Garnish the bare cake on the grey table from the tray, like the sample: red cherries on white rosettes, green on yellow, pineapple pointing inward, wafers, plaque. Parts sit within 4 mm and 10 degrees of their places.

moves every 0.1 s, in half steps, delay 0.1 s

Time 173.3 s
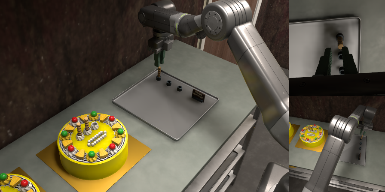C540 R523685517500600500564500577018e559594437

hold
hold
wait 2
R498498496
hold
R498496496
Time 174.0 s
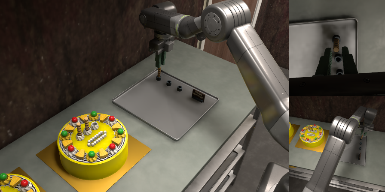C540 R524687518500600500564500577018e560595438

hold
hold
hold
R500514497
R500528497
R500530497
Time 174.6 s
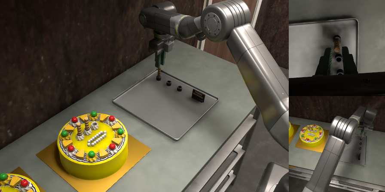C540 R524688517500600500564500577018e559596438

R501522499
R501514499
R500506497
R500500497
hold
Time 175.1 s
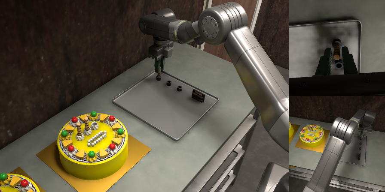C540 R524694518500600500564500577018e558598439

R501498499500500500493
hold
hold
hold
hold
hold
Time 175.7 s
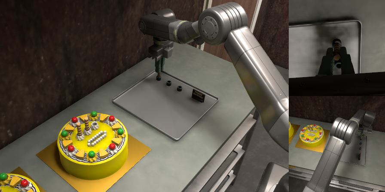C540 R524694518500600500564500577012e558599439

R500478497
R498458493
R485448472
R470450447
R457456426
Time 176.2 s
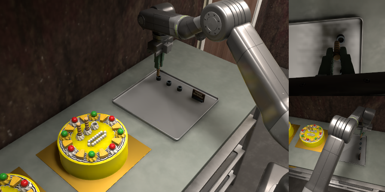C540 R522686514500600500564500577012e559594437

R452462416
R449468411
R449470411
R449474411
R448474410
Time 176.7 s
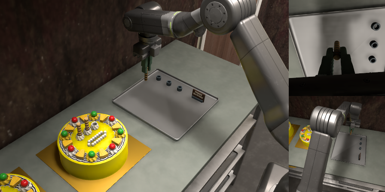C540 R508677491500600500564500577012e555580422

R448476410
R448478410
R448480410
R448480410
R448480410
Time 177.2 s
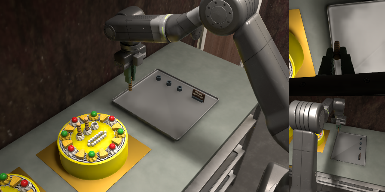C540 R492671465500600500564500577012e550571404

R448482410
R448484410
R448486410
R448488410
R448490412
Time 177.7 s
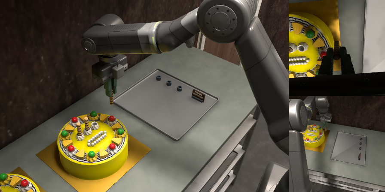C540 R479667442500600500564500577012e547569393

R455494422
R464500436
R475508457
R486512474
R495508487
